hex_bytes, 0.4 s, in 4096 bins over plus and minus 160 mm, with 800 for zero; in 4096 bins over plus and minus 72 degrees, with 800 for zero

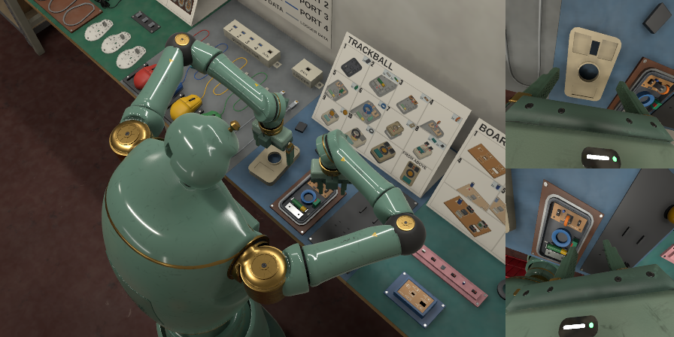R 81 1463 838, 0 100 0, 99 0 -11, 48. L -76 1489 991, 0 100 0, 77 0 -64, 106. Base. Camera 1551, -8 84 53, 100 9 0

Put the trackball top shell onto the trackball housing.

702C2773280080080090380080F828800800800095800800800
